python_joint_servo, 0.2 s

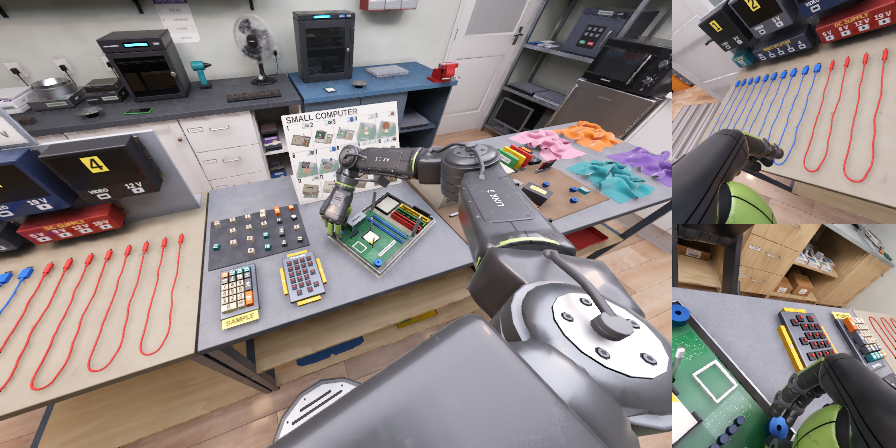R joints 82 43 -102 64 -51 82 71, 482 -258 37, -1 -1 -100, -54 84 0, 13, tips 14 30 124, 24 58 125, 6 58 126, -10 41 58, -21 40 53. L joints -11 66 41 129 55 -104 48, 349 470 219, 0 0 -100, -82 -57 1, 96, tips 15 12 123, 21 -106 124, 4 -106 125, -13 -107 122, -28 -104 102. Torso joints 464. Base. Head -28 48. Camera 92 -36 571, 59 -32 -74, -47 -88 0
right.servo_j([1.436, 0.746, -1.789, 1.117, -0.889, 1.432, 1.232])
right.gripper.move(0.013)
right.move_thumb(0.014, 0.030, 0.124)
right.move_index(0.024, 0.058, 0.125)
right.move_middle(0.006, 0.058, 0.126)
right.move_ring(-0.010, 0.041, 0.058)
right.move_little(-0.021, 0.040, 0.053)
left.servo_j([-0.199, 1.156, 0.708, 2.252, 0.954, -1.812, 0.830])
left.gripper.move(0.096)
left.move_thumb(0.015, 0.012, 0.123)
left.move_index(0.021, -0.106, 0.124)
left.move_middle(0.004, -0.106, 0.125)
left.move_ring(-0.013, -0.107, 0.122)
left.move_little(-0.028, -0.104, 0.102)
torso.move(0.464)
base.move(0.000, 0.000, 0.000)
head.move(-0.490, 0.837)

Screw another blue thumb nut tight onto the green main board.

right.servo_j([1.433, 0.894, -1.783, 1.309, -0.886, 1.151, 1.569])
right.gripper.move(0.000)
right.move_thumb(0.017, 0.048, 0.119)
right.move_index(0.022, 0.050, 0.122)
right.move_middle(0.006, 0.050, 0.122)
right.move_ring(-0.010, 0.042, 0.057)
right.move_little(-0.021, 0.040, 0.052)
left.servo_j([-0.199, 1.158, 0.706, 2.251, 0.954, -1.811, 0.831])
